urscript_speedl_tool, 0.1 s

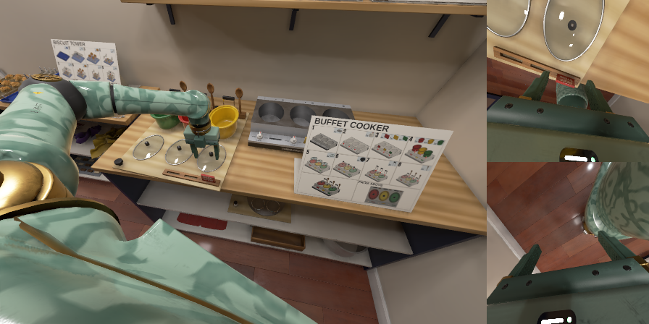R 303 903 -200, -13 97 -22, -87 0 49, 110. L -140 491 445, -1 100 -5, 100 0 -8, 70. Base. Head 30 50. Camera 1461, 0 77 64, 100 0 0

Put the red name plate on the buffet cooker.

speedl(in_tool([0.000, 0.000, 0.000, 0.00, 0.00, 0.00]), a=5) # right
rq_move(0) # right
speedl(in_tool([-0.114, 0.012, 0.098, 0.04, 0.15, 0.43]), a=5) # left
rq_move(93) # left
set_base([0.000, 0.000, 0.00])
set_head([0.00, 0.00])
